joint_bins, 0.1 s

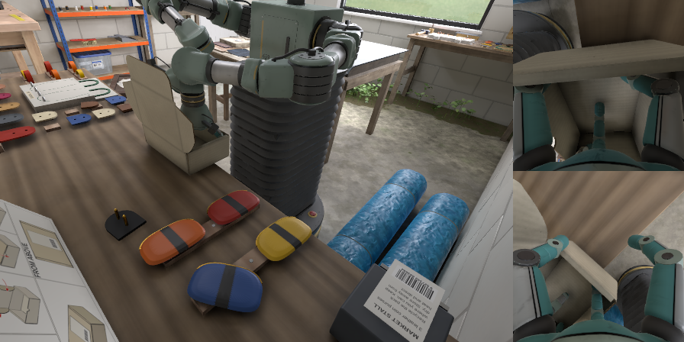R joints 107 17 -114 117 -141 101 60, 507 -93 872, 47 -22 -85, -88 -23 -42, 93, tips 0 -56 147, 49 28 147, -46 22 146. L joints 88 25 -93 95 -123 103 64, 509 92 818, -1 -2 -100, 89 45 -2, 80, tips 0 44 146, 50 -28 147, -37 -19 146. Torso joints 262. Base. Camera 865 664 1242, -59 -55 -59, -71 70 6

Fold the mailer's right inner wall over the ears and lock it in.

129 127 127 124 135 124 113 138 128 128 128 128 128 128 128 128 128 128 128 128 128 128 128 128 120 128 128 128 126 129 128 128 127 129 128 128 128 128
